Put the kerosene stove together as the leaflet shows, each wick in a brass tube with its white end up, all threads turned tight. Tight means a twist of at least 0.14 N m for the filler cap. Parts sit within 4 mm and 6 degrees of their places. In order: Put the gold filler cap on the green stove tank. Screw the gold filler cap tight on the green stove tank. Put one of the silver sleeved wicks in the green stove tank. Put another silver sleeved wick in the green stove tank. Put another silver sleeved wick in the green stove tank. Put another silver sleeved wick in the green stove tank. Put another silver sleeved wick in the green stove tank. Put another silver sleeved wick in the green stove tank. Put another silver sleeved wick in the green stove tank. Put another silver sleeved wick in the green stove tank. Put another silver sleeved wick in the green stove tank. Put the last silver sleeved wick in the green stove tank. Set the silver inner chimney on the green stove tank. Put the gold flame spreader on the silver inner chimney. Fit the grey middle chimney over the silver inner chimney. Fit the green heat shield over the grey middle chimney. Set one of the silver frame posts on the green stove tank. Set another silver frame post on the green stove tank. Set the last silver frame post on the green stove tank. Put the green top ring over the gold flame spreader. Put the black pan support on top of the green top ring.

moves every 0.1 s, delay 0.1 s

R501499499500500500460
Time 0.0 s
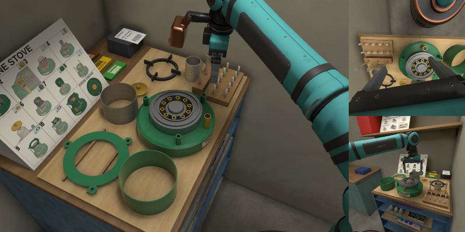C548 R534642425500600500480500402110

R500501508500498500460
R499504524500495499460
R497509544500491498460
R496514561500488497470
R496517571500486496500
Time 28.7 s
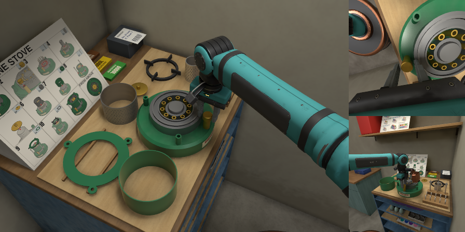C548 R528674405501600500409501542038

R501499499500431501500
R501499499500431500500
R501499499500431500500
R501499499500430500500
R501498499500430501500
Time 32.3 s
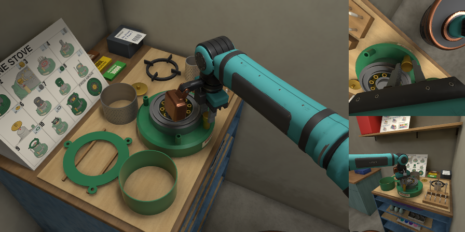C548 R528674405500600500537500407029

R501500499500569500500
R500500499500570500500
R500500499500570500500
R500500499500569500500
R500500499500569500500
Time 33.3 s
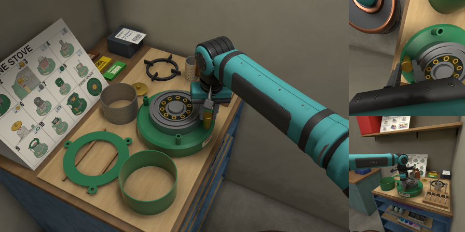C548 R528674405500600500400500506029

R500500499500570500500
R500500499500569500500
R500500499500569500500
R500500499500569500500
R500500499500569500500
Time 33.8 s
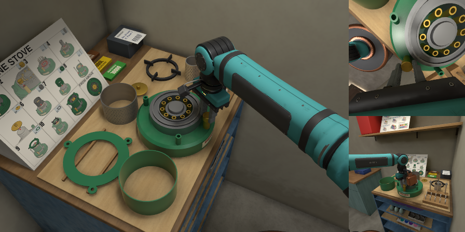C548 R528674405500600500452500588029

R500500499500569500500
R500500499500570500500
R501500499500570500500
R501500499500562500500
R501499498499541500500
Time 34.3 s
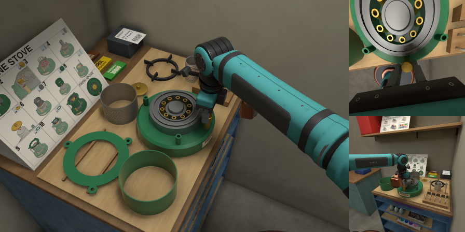C548 R528675405500600500548500588029

R501499498500521500500
hold
R501499498500503501500
hold
hold
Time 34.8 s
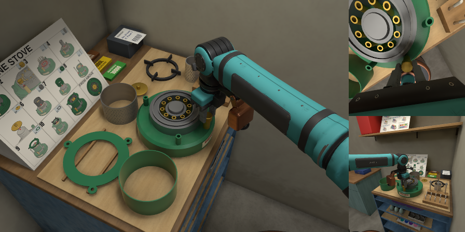C548 R528675405500600500576500565029

R501499499500500500510
R501499499500500500509
hold
hold
R500498499
R500490499
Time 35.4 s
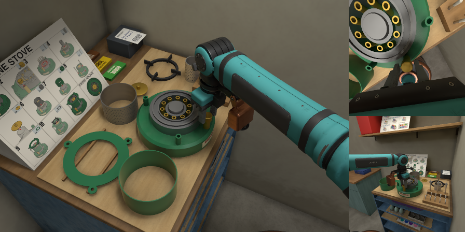C548 R528675405500600500576500565038

R500481499
R501480499
R501486498
hold
hold
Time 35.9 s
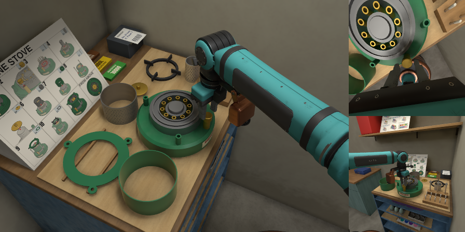C548 R528670405500600500576500565038

R501498499
hold
hold
R501501499500477500500
R501504499500455500500
R501506499500438500500
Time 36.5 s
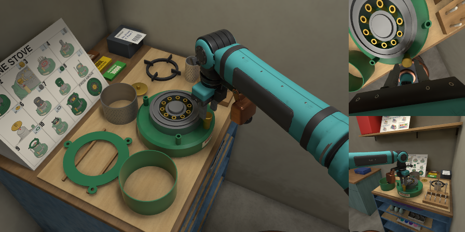C548 R528670405500600500567500574038

R500506499500432500500
R500506499500431500500
R500506499500430500500
R501507499500430500500
R501506499501434500500
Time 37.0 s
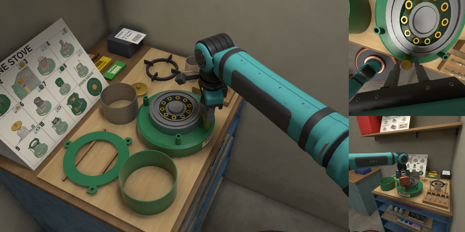C548 R528673405500600499477501597038

R501504499501453500500
hold
R501499498500491500500
hold
R501499499
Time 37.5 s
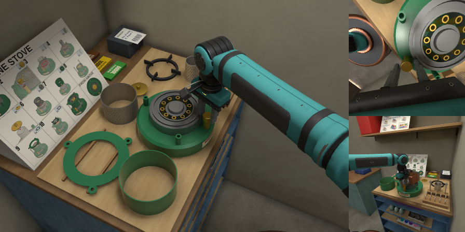C548 R528674405501600500431501573038

hold
hold
hold
R501498499500500501483
hold
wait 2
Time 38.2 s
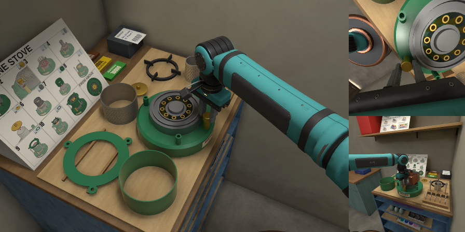C548 R528674405500600500431500573029

R501499499501504500500
R501499499501522500500
R501500499500544500500
R500500499500561500500
R500500499500568500500
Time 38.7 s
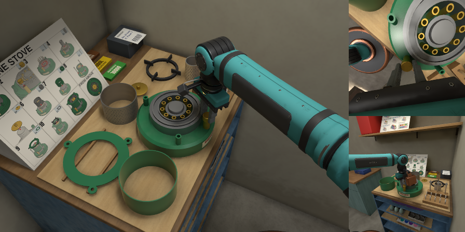C548 R528674405500600500455500589029

R501500499500570500500
R501500499500570500500
R501500499499570500500
R501500499499567500500
R501499499500548500500
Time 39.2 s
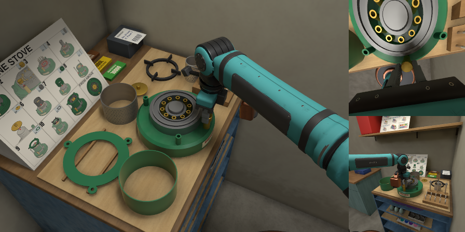C548 R528675405500600500551500586029

R501499499500527500500
hold
hold
hold
hold
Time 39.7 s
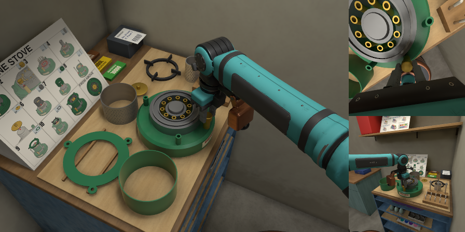C548 R528675405500600500576500565029

R500499499500500500510
R500499499500500500509
hold
hold
R501493499
R501483499
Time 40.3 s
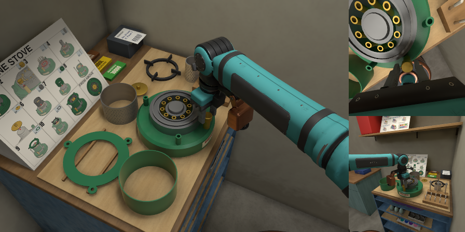C548 R528675405500600500576500565038

R501479499
R501483498
hold
hold
hold
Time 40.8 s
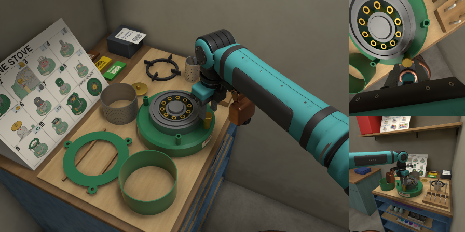C548 R528669405500600500576500565038

hold
R501494502500500500479
R503490506
R506490520
R510494535500499500500
R513499552
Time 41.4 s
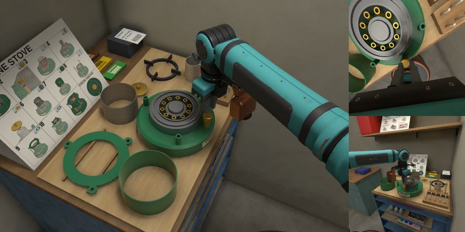C548 R529667409500600500576500565017

R516504563500498500500
R518509569501498500500
R518513570501497500500
R518520567
R516526561501498500500
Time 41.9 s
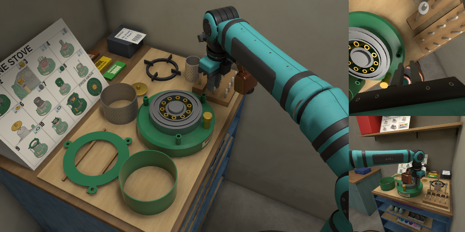C548 R535670435500600499573500568017

R513533546
R509537530501499500500
R505535514
R502530505
R501519500
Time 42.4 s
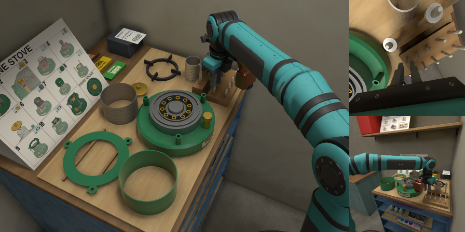C548 R539684451500600500572500569017

hold
hold
hold
R501499499500500500483
hold
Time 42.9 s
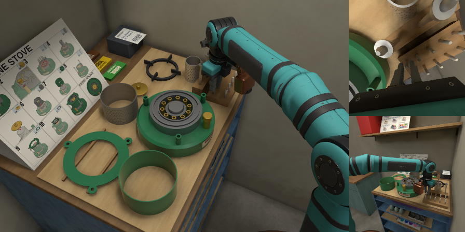C548 R539688451500600500572500569017

hold
hold
R500497499
R500486499
R500472499
R499457497
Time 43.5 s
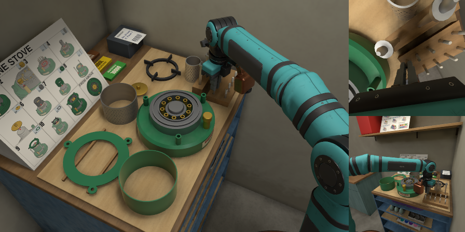C548 R539687451500600500572500569006

R496447494
R485444483500498500500
R473445471500496500500
R460453459500495500500
R453462452500494500500
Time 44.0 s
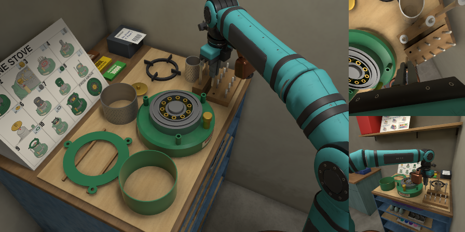C548 R535667447500600500571500570006

R449472448500494501500
R447479446499493501500
R445485444499493501500
R445492444499493501500
R449500447500494501500
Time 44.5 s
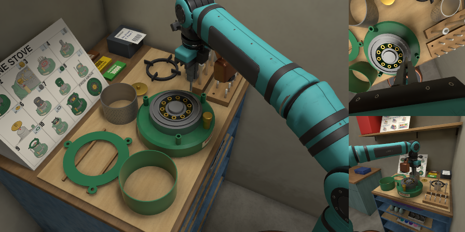C548 R514655426501600500565499576006

R456508454500495501500
R469515467
R482519481499498500500
R493515491
R498509497
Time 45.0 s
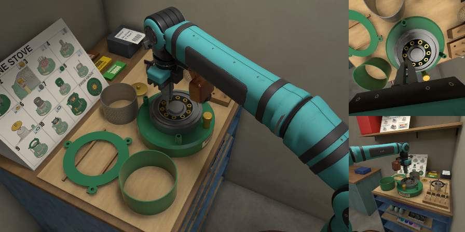C548 R497659410501600500560500580006

hold
hold
hold
hold
hold
R501501498501500501500
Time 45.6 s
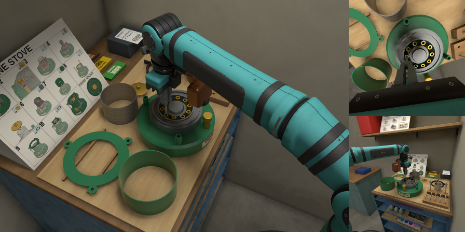C548 R497661409501600500559500580006

R501504498
R501508498
R501511499
R501517499
R501521499
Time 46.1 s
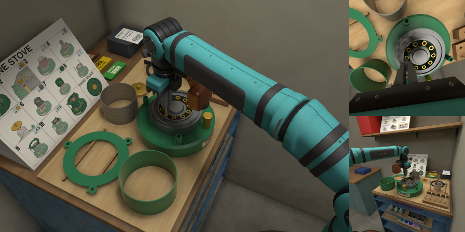C548 R497665409500600500559500580006

R501522499
R501519499
R501512499
R501505499
hold
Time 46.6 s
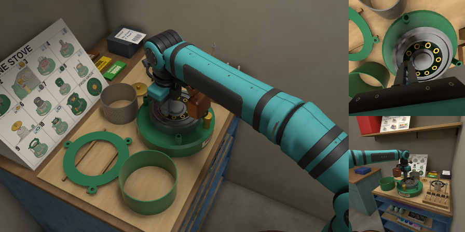C548 R497673409500600500559500580006

hold
hold
R501499499500499500511
hold
hold
R501498498500500500500
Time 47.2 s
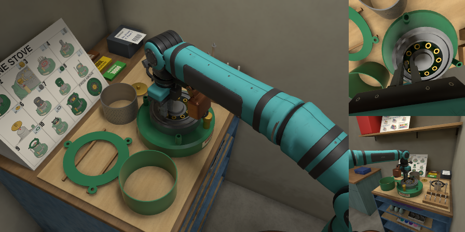C548 R497673409500600500559500581017

R501492499
R501482499
R508475504
R520475513
R536483524
R550493534
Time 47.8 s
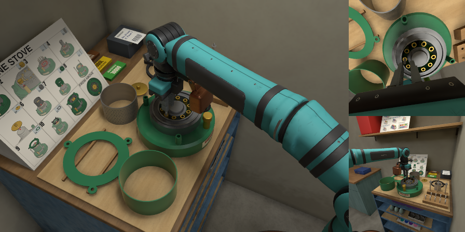C548 R499667410500600500559500581017

R560502540
R565509543
R566514544
R565518545
R564522544
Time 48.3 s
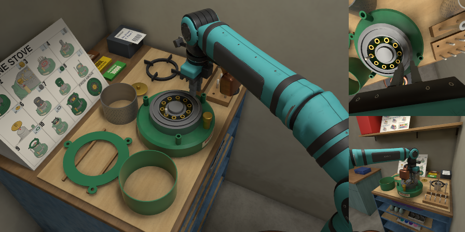C548 R522668427499600500559501581017

R562526543
R555530537
R544532528
R529533518
R515531509
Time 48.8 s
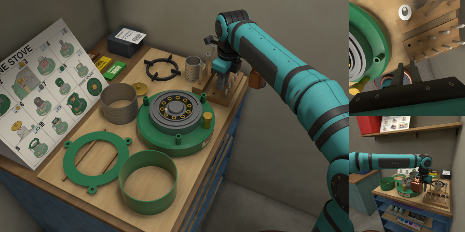C548 R546679444499600500559501581017

R507524503
R502515500
hold
hold
hold
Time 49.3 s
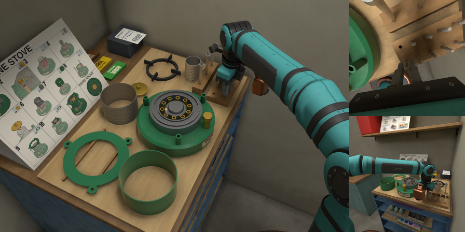C548 R549688446500600500559500581017

hold
R501498499500500500483
hold
hold
hold
R501492499
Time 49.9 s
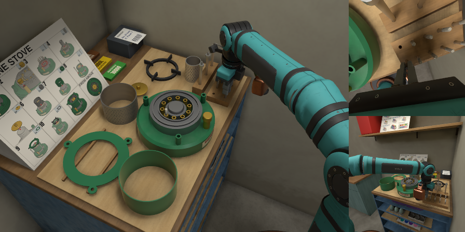C548 R549688446500600500559500581006

R500479499
R499463498
R497449496
R487443491
R471443482
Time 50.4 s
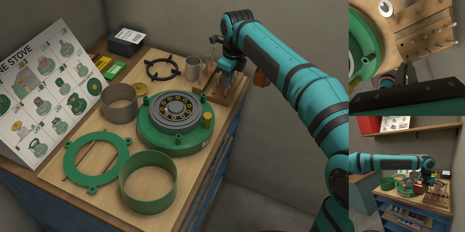C548 R549676446500600500559500581006

R454450473
R442459466
R435469462
R431477460
R430483459
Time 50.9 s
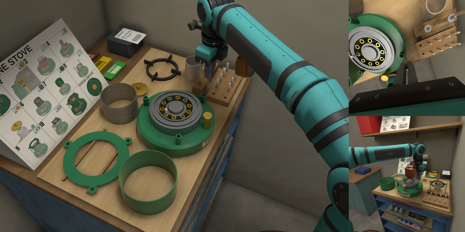C548 R528658434501600500559499581006

R429489459
R431497460
R436504463
R450512470
R468518480
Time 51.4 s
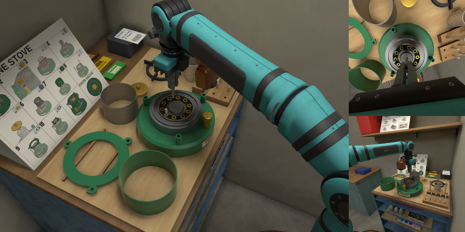C548 R500656419501600501559499581006

R484518489
R494512496
R499506498
R500501499
hold
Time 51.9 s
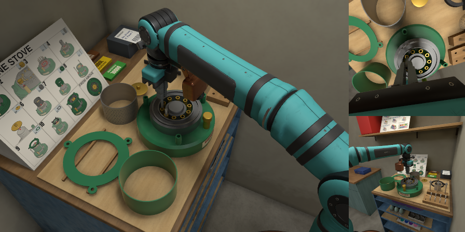C548 R494662415500600500559500581006

hold
R501502499
R501505499
R501508499
R501511499
R501517499
